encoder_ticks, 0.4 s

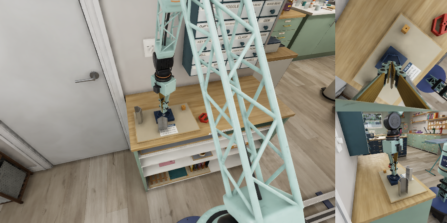R joints -3 43 112 0 25 63, 744 38 85, 0 0 -100, -87 -49 0, 2. Torso joints 163. Camera 58 190 793, 67 -17 -72, -25 -97 0
2014,2542,3323,2052,2328,2765,2,163

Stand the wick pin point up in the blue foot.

2014,2551,3319,2056,2328,2761,0,163
